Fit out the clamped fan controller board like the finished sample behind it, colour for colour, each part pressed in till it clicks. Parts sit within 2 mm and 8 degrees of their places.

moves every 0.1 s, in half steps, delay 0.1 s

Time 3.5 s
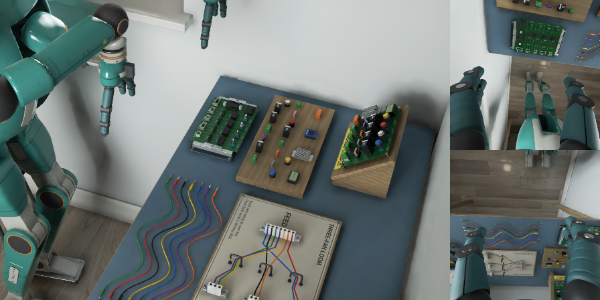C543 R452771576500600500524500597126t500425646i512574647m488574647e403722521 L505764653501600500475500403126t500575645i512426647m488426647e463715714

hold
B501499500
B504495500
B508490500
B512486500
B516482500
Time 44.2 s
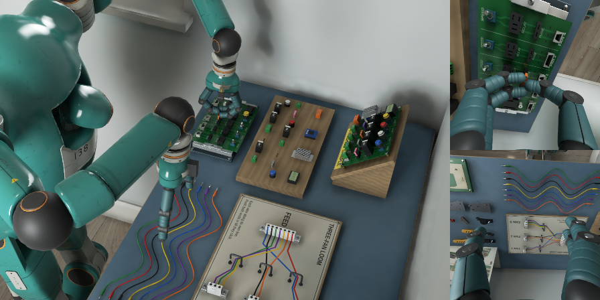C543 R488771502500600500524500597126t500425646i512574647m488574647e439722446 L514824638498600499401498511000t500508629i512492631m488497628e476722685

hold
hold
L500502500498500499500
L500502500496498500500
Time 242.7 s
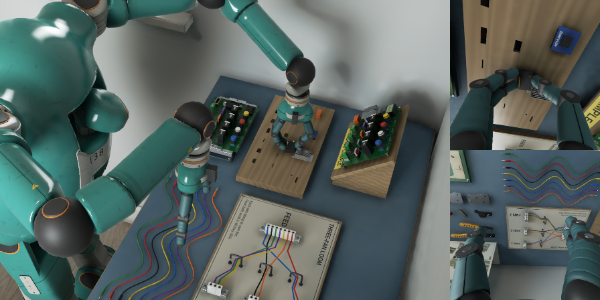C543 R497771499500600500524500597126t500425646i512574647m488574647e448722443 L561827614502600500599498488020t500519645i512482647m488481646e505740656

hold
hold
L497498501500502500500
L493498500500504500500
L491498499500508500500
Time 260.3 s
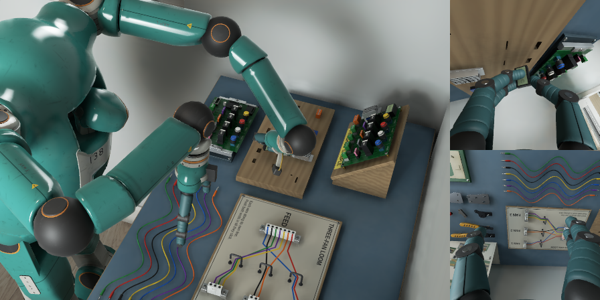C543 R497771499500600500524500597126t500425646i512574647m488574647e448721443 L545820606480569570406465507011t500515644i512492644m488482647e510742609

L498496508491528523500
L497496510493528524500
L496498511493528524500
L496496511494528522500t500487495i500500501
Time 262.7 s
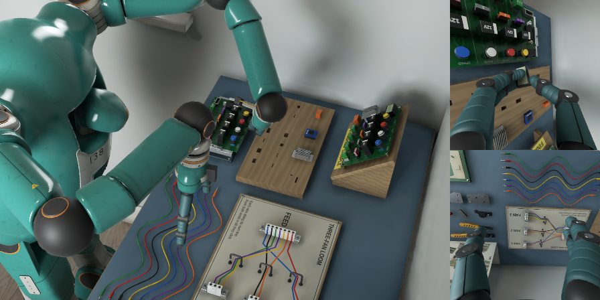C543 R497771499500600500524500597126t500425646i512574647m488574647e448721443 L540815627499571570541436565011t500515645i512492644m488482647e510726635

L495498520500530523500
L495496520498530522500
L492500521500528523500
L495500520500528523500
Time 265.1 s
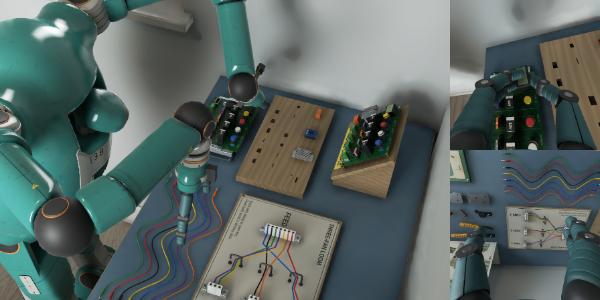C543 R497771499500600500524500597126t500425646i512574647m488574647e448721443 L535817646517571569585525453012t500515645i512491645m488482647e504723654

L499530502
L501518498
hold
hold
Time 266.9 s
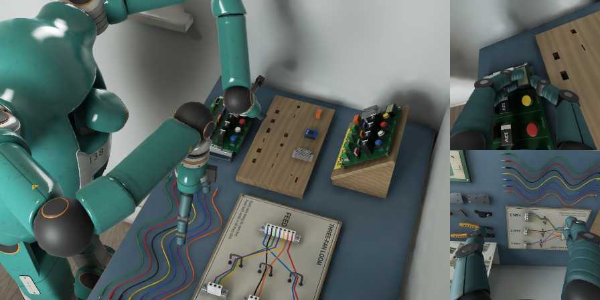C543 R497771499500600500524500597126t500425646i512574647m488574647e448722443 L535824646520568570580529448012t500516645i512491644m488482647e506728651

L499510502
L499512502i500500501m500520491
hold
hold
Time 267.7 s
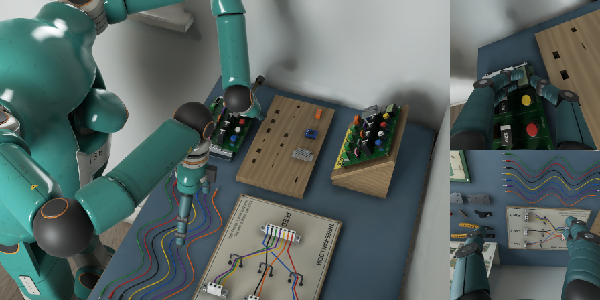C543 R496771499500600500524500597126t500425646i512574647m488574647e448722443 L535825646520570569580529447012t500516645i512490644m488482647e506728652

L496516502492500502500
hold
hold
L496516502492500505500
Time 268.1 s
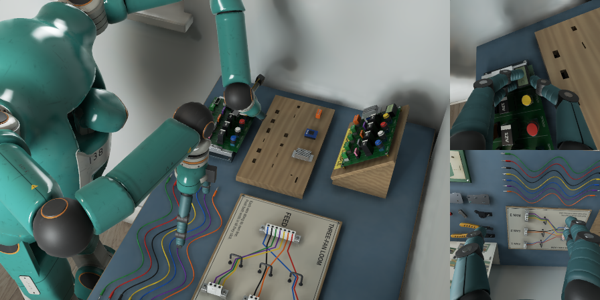C543 R496771499500600500524500597126t500425646i512574647m488574647e448722443 L535825646520571567580528447012t500515645i512490644m488482647e505728653

L496518502488500505500
L496520502487500506500
L496522502488500505500
L496522502491500504500
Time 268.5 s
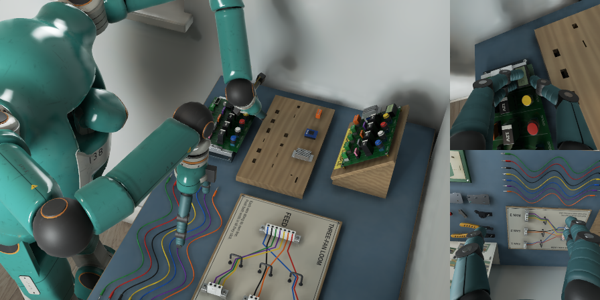C543 R496771499500600500524500597126t500425646i512574647m488574647e448722443 L535825646518575564579527446012t500515645i512490643m488482648e504727655

hold
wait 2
L497510501497500501500
L499504502500500500500t500489496i500504500m500512496
L499502502t500496499i500501500m500504499
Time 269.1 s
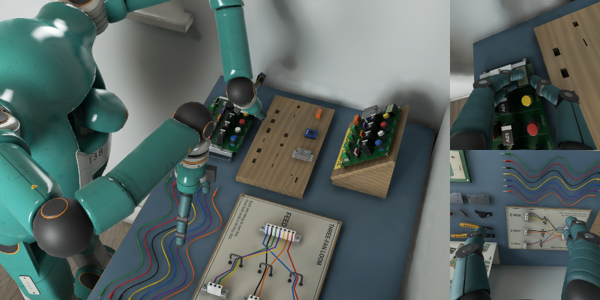C543 R496771499500600500524500597126t500425646i512574647m488574647e448722443 L535826647518576563579527445012t500516645i512491643m488482648e504727656

L500500500t500501500i500499500m500499500
Lt500502500i500497500m500498500
Lt500503500i500496500m500497500
L499500502
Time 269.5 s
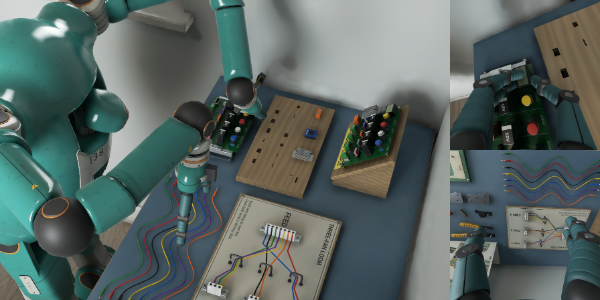C543 R497771499500600500524500597126t500425646i512574647m488574647e448721443 L535826646518576563579527445015t500517645i512490643m488480648e504726656

Lm500498499
L500498500t500502500i500497501
L500490500i500495502m500500499
L500478500500498500500t500499500i500494503m500502499
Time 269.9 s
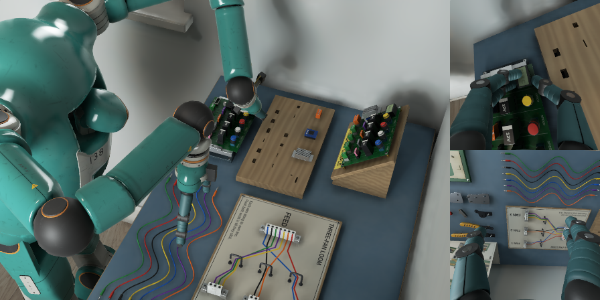C543 R497771499500600500524500597126t500425646i512574647m488574647e448721443 L535825647518576563579526445020t500520645i512487643m488478647e504726656

L503474499497490494500t500495499i500498502m500505499
L504476500490480485500t500499500i500499502m500504500
L510484503483464474500t500496499i500502500m500504499
L514492504476448462500t500502500i500499500m500501500
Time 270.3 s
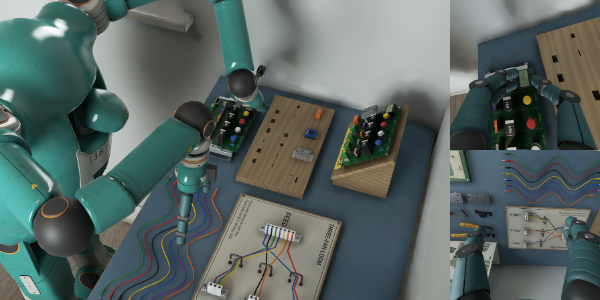C543 R497771499500600500524500597126t500425646i512574647m488574647e448721443 L535820647518577561585520450018t500518645i512482646m488481646e502723659

L520496505472438460500i500499500
L525494505471434459500e484496523
L532494505472432460500
L536492505471430462500
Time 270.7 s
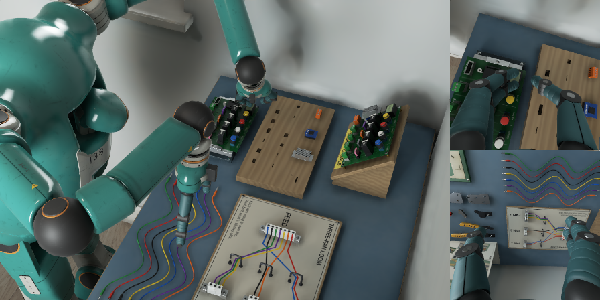C543 R497771499500600500524500597126t500425646i512574647m488574647e448721443 L539818647516584552599487491020t500519645i512482646m488482646e498722665

L537496508472428465500
L540496507473426468500
L543496507473426470500
L545496506473426470500e501504503
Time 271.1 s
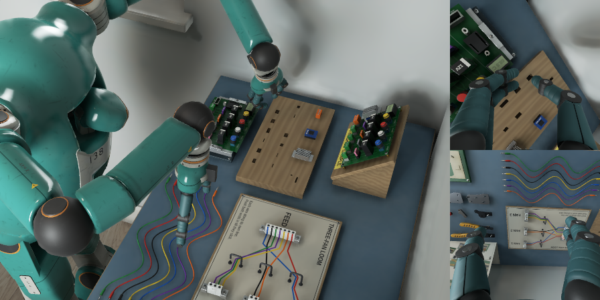C543 R497771499500600500524500597126t500425646i512574647m488574647e448721443 L548817648513590541581466547020t500520645i512482646m488482646e496723669

L545496506474424473500
L545496506475424476500
L547496507476422479500
L543498507476422481500
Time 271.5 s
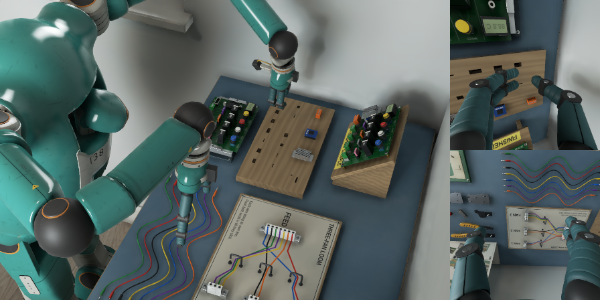C543 R497771499500600500524500597126t500425646i512574647m488574647e448722443 L558816650511595530534468588020t500520645i512482646m488482646e496725669

L540500507477422484500
L540500507476420486500e511514486
L538502506477420488500e513514482
L534500506477420491500
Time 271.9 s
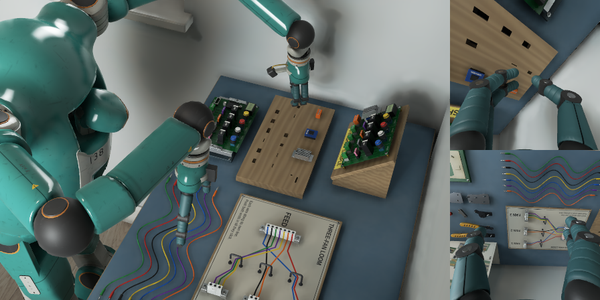C543 R497771499500600500524500597126t500425646i512574647m488574647e448721443 L567816651508598517474485595020t500520645i512482646m488482646e498729667

L527506505480418495500
L525502505481422496500
L520504502483432497500
L512504503487444499500
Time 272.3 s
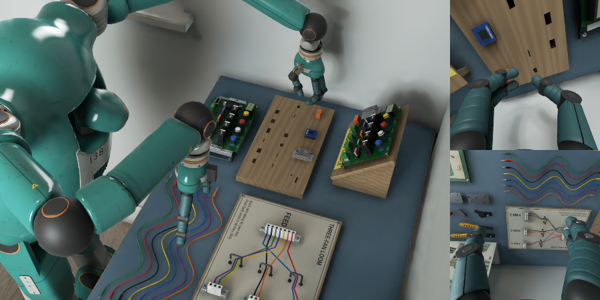C543 R497771499500600500524500597126t500425646i512574647m488574647e448721443 L573816652506600505423501564020t500520645i512482646m488482646e501734664

L506506501490458501500
L506504501493472500500
L502504501497486501500
hold
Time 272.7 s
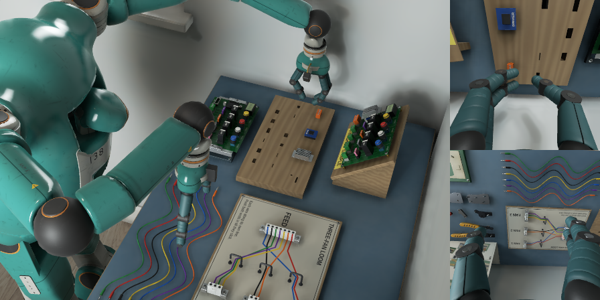C543 R497771499500600500524500597126t500425646i512574647m488574647e448721443 L575817652505600499406505535020t500520645i512482646m488482646e502737662

hold
hold
B501500500
B508499500
B519498500
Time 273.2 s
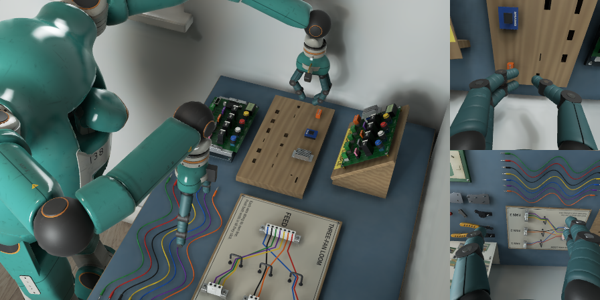C543 R497771499500600500524500597126t500425646i512574647m488574647e448721443 L575817652505600499406505533020t500520645i512482646m488482646e502737662

L505502499 B525498500
B519499500
hold
hold
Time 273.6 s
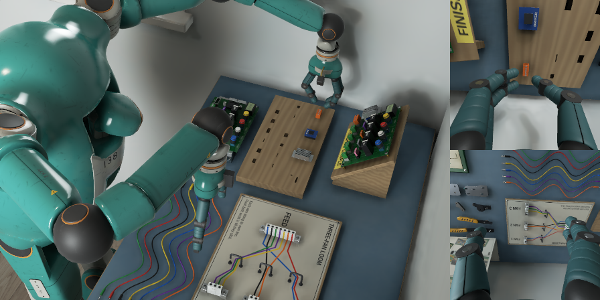C543 R506772496499600500524500597126t500425646i512574647m488574647e456722441 L584818649504600499406504533020t500520645i512482646m488482646e510737659

hold
hold
hold
hold
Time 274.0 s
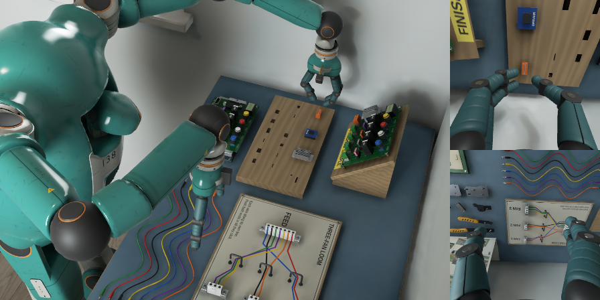C543 R504771496500600500524500597126t500425646i512574647m488574647e456721441 L583817650505600499406505533020t500520645i512482646m488482646e509737660

hold
hold
hold
hold
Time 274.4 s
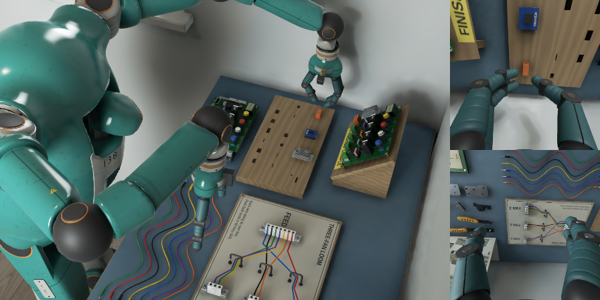C543 R504771496500600500524500597126t500425646i512574647m488574647e456721441 L583817650505600499406505533020t500520645i512482646m488482646e510737659

L501498498
L501498498
L500512500
L498528499
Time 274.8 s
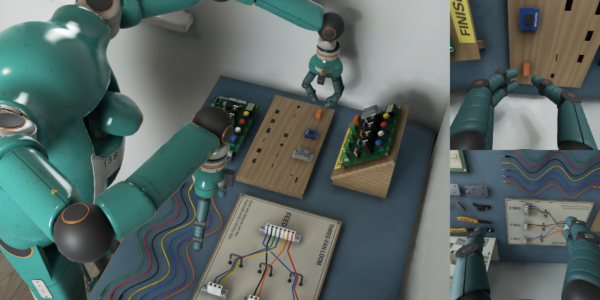C543 R505771496500600500524500597126t500425646i512574647m488574647e456721441 L583817649505600499406505533020t500520645i512482646m488482646e510737659

L501530498
L502520501
R500498500 L500510500
hold
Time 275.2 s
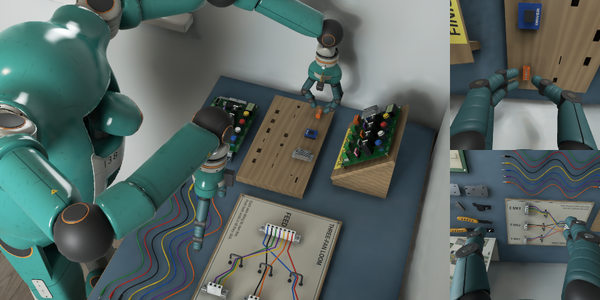C543 R505771496500600500524500597126t500425646i512574647m488574647e456722441 L583822649505600499406505533020t500520645i512482646m488482646e510740658

hold
hold
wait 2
L499514502
L499524502
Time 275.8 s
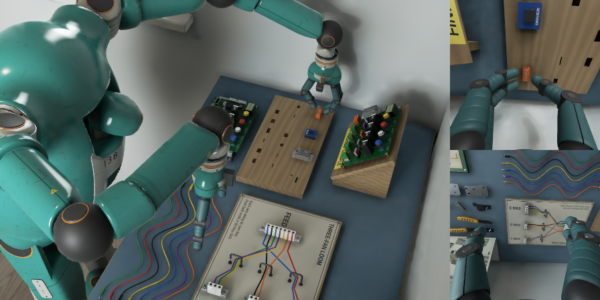C543 R505771496500600500524500597126t500425646i512574647m488574647e456721441 L583822649505600499406505533020t500520645i512482646m488482646e510740658

L500524500499498502500
L502514501t500497500i500504500m500504500
L500508500t500496500i500505500
Lm500504500
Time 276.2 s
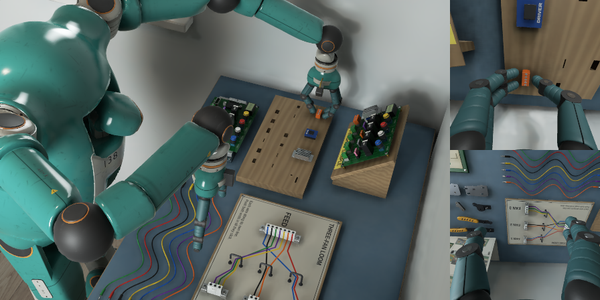C543 R505771496500600500524500597126t500425646i512574647m488574647e456721441 L583827649504600498406504532019t500519645i512482647m488483646e511743657

Lt500496500i500505500m500505500
Lt500496500i500505500
Lt500496500i500505500m500505500
Lt500494498i500505498m500504498
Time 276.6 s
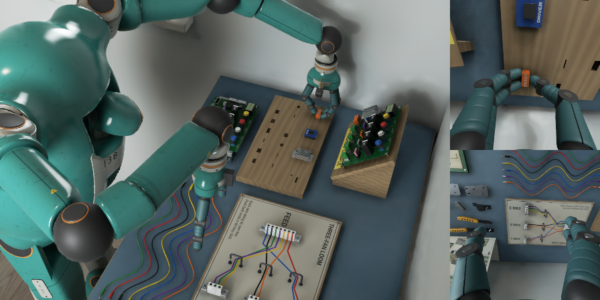C543 R505771496500600500524500597126t500425646i512574647m488574647e456721441 L583827649504600498406504532010t500515645i512488647m488487647e511744657

Lt500480490i500515493m500515493
Lt500469480i500524486m500525486
Lt500466477i500527485m500527485
Li500527485m500528485
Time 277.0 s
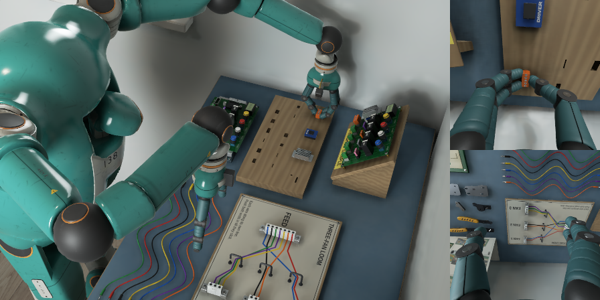C543 R505771496500600500524500597126t500425646i512574647m488574647e456721441 L583827649504600498406504532006t500513645i512489646m488489646e511744657

L500492500
L500482500t500468479i500528485
L487476502
L463478504499500497500
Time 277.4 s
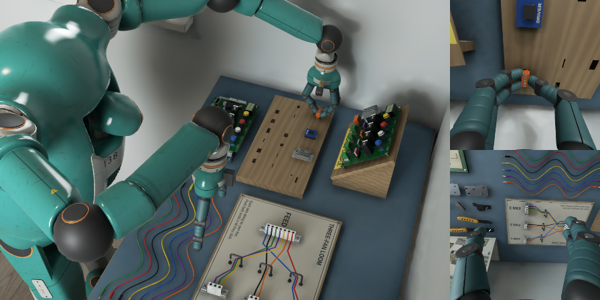C543 R505771496500600500524500597126t500425646i512574647m488574647e456721441 L583825649504600498406504533005t500512644i512489646m488489646e511743657

L437482509e456448570
L416484513e445446574
L402486512e436450573
L396488511e432456567
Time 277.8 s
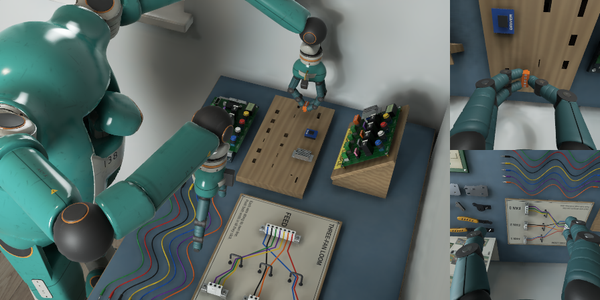C543 R505771496500600500524500597126t500425646i512574647m488574647e456721441 L571821651506600498406506532005t500512644i512489646m488489646e502733671

L396490511498502499500e429462560
L396492511
L395494512
L395498512499500502500
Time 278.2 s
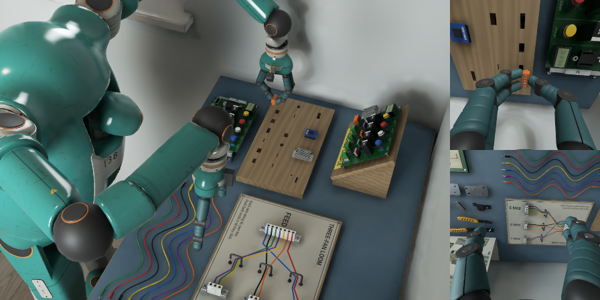C543 R505771496500600500524500597126t500425646i512574647m488574647e456721441 L549819654508600498406508533005t500512644i512489646m488489646e486724684

L396498511
L399500510
L406504509498500499500
L420506509
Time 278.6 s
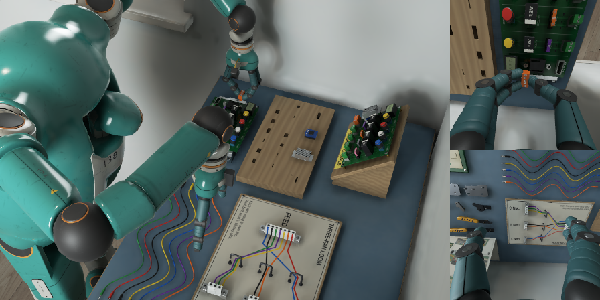C543 R505771496500600500524500597126t500425646i512574647m488574647e456721441 L526819656507600498406508533005t500512644i512489646m488489646e470719693

L440510507
L465516505
L483514501
L493506500
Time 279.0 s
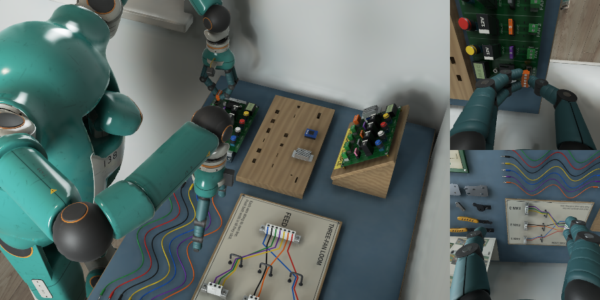C543 R505771496500600500524500597126t500425646i512574647m488574647e456721441 L513821658508600497406509533005t500512644i512489646m488489646e461717695

hold
hold
L501504503498498499500
L501506503498498496500
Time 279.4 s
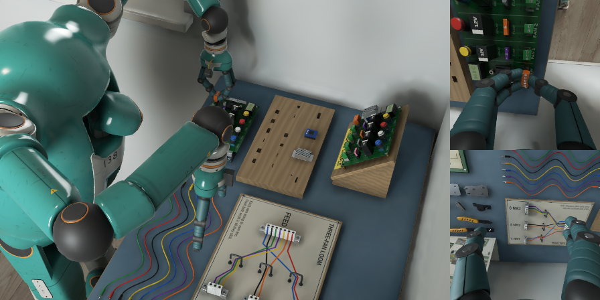C543 R505771496500600500524500597126t500425646i512574647m488574647e456721441 L512822658508600497406509533005t500512644i512489646m488489646e461717695

L501508503
L500508500
L500510500
L500512500
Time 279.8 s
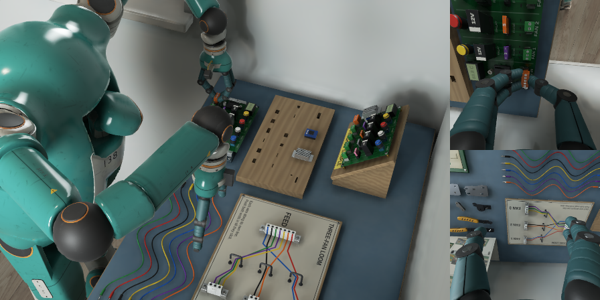C543 R505771496500600500524500597126t500425646i512574647m488574647e456721441 L512824658510599496406510532005t500512644i512489646m488489646e461717696

L499516502t500468480i500528484
L497516501
L496522502
L496526502
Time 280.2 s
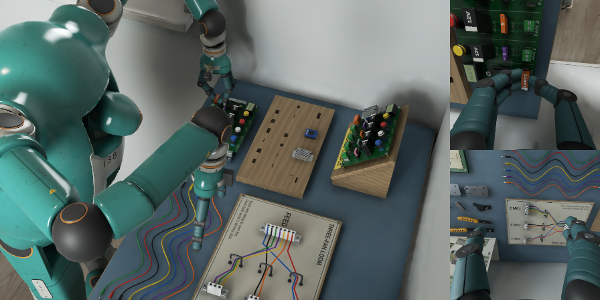C543 R504771496500600500524500597126t500425646i512574647m488574647e456721441 L512825658511599496406511532005t500512644i512489646m488489646e462718695

L495528504
L495530504
hold
hold
hold
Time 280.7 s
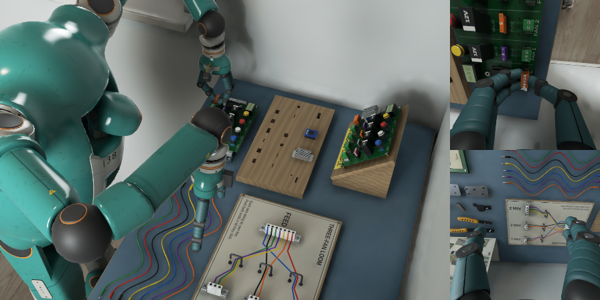C543 R504771496500600500524500597126t500425646i512574647m488574647e456721441 L512825658511599496406512532005t500511643i512489645m488489646e462718695

hold
L499514502
L501500498t500475486i500522490m500522490
L501498498t500491496i500508497m500508497
L501498498t500500499i500499500m500499500
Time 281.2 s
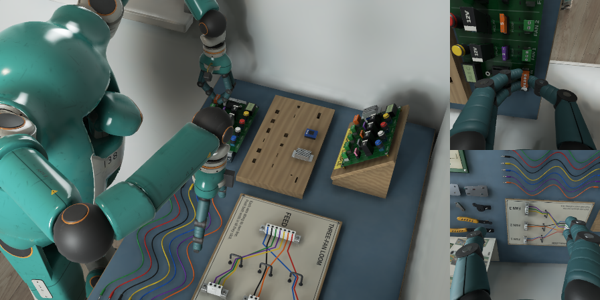C543 R505771496500600500524500597126t500425646i512574647m488574647e456722441 L512825658510599496406510532006t500512644i512489646m488489646e462718695

Lt500501500i500498500m500498500
Lt500501500
Lt500500499
hold
L500498500
L500488500
